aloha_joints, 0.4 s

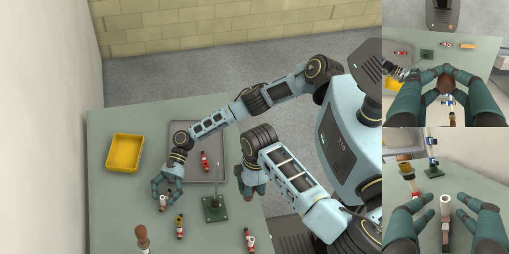R joints 34 24 -43 48 126 -45 -12, 607 -117 53, 47 81 -35, 87 -50 0, 41, tips 18 -29 131, 19 29 131, -19 29 131, -19 -29 131. L joints 133 31 -108 111 -54 84 166, 379 73 395, 0 0 -100, -7 100 0, 0, tips 21 3 127, 19 -8 130, -19 -5 128, -19 6 129. Torso joints 720. Base. Camera 615 596 1403, -9 -60 -80, -99 17 -1
[2.326, 0.546, -1.888, 1.936, -0.944, 1.459, 2.891, 0.00, 0.021, 0.003, 0.127, 0.019, -0.008, 0.130, -0.019, -0.005, 0.128, -0.019, 0.006, 0.129, 0.590, 0.424, -0.750, 0.833, 2.199, -0.787, -0.204, 0.37, 0.018, -0.029, 0.131, 0.019, 0.029, 0.131, -0.019, 0.029, 0.131, -0.019, -0.029, 0.131, 0.720, 0.000, 0.000, 0.000]

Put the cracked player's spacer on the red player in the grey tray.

[2.326, 0.546, -1.888, 1.936, -0.944, 1.459, 2.891, 0.00, 0.018, -0.019, 0.112, 0.019, 0.031, 0.097, -0.019, 0.031, 0.098, -0.019, -0.031, 0.098, 0.590, 0.454, -0.762, 0.909, 2.179, -0.760, -0.138, 0.37, 0.018, -0.029, 0.131, 0.019, 0.029, 0.131, -0.019, 0.030, 0.131, -0.019, -0.030, 0.131, 0.720, 0.000, 0.000, 0.000]
